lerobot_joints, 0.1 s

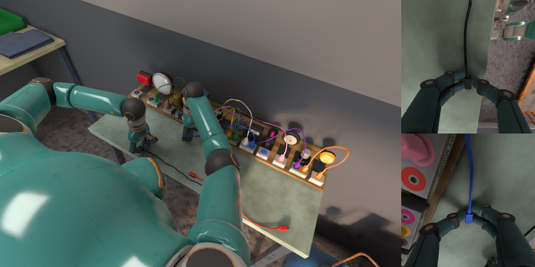R joints 73 -1 -38 51 -135 96 19, 497 92 18, -7 9 -99, -85 -53 1, 7, tips 0 -12 144, 12 12 145, -12 13 146. L joints 54 58 -59 125 -116 95 -108, 341 208 18, 1 9 -100, -100 3 0, 7, tips 0 12 144, 12 -12 145, -12 -13 146. Torso joints 476. Base. Camera 12 -221 729, 57 29 -77, 50 -86 5
{"right_j1.pos": 72.6, "right_j2.pos": -1.2, "right_j3.pos": -37.7, "right_j4.pos": 51.2, "right_j5.pos": -134.6, "right_j6.pos": 96.1, "right_j7.pos": 18.6, "right_grip.pos": 6, "right_thumb_x.pos": 0.0, "right_thumb_y.pos": -12.0, "right_thumb_z.pos": 143.9, "right_index_x.pos": 11.5, "right_index_y.pos": 11.8, "right_index_z.pos": 145.4, "right_middle_x.pos": -11.5, "right_middle_y.pos": 13.1, "right_middle_z.pos": 145.7, "left_j1.pos": 54.1, "left_j2.pos": 58.1, "left_j3.pos": -58.7, "left_j4.pos": 125.1, "left_j5.pos": -115.7, "left_j6.pos": 95.2, "left_j7.pos": -107.6, "left_grip.pos": 6, "left_thumb_x.pos": 0.0, "left_thumb_y.pos": 11.8, "left_thumb_z.pos": 143.9, "left_index_x.pos": 11.5, "left_index_y.pos": -12.5, "left_index_z.pos": 145.4, "left_middle_x.pos": -11.5, "left_middle_y.pos": -12.8, "left_middle_z.pos": 146.1, "t1.pos": 476.0, "forward.pos": 0.0, "left.pos": 0.0, "turn_left.pos": 0.0}

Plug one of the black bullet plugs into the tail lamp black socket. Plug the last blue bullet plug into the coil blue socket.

{"right_j1.pos": 72.5, "right_j2.pos": 0.5, "right_j3.pos": -37.4, "right_j4.pos": 56.8, "right_j5.pos": -133.6, "right_j6.pos": 99.4, "right_j7.pos": 20.5, "right_grip.pos": 0, "right_thumb_x.pos": 0.0, "right_thumb_y.pos": -3.0, "right_thumb_z.pos": 139.9, "right_index_x.pos": 11.5, "right_index_y.pos": 4.8, "right_index_z.pos": 142.4, "right_middle_x.pos": -11.5, "right_middle_y.pos": 4.6, "right_middle_z.pos": 142.5, "left_j1.pos": 55.7, "left_j2.pos": 59.6, "left_j3.pos": -56.8, "left_j4.pos": 127.3, "left_j5.pos": -112.7, "left_j6.pos": 96.8, "left_j7.pos": -106.2, "left_grip.pos": 0, "left_thumb_x.pos": 0.0, "left_thumb_y.pos": 4.8, "left_thumb_z.pos": 140.9, "left_index_x.pos": 11.5, "left_index_y.pos": -6.5, "left_index_z.pos": 143.4, "left_middle_x.pos": -11.5, "left_middle_y.pos": -5.8, "left_middle_z.pos": 143.1, "t1.pos": 476.2, "forward.pos": 0.2, "left.pos": 0.0, "turn_left.pos": 0.0}
